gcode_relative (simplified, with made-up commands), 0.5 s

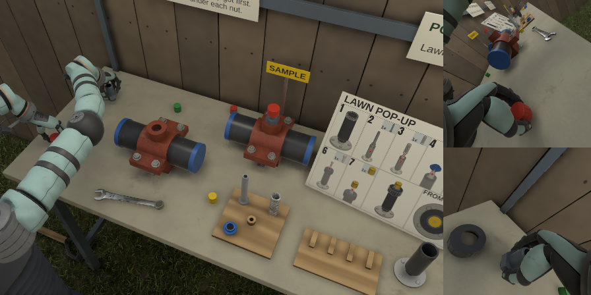R 734 -42 46, 0 0 -100, 100 -10 0, 31, tips 13 16 104, 20 59 105, 5 59 105. L 494 13 31, 0 1 -100, -51 86 1, 27, tips 13 -18 104, 20 -58 105, 6 -58 105. Base. Camera -71 -817 1018, 58 26 -77, 40 -92 -1

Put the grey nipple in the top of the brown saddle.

T1 G91 G1 X-73.8 Y15.5 Z61.4 A-0.3 B-0.4 C24.1 S16.3
T2 G91 G1 X-0.9 Y73.8 Z69.8 A0.0 B0.0 C0.0 S12.3
T2 M100 (thumb) 0.4 -4.9 -1.9
T2 M100 (index) -0.8 2.2 -1.0
T2 M100 (middle) -0.4 1.4 -0.9
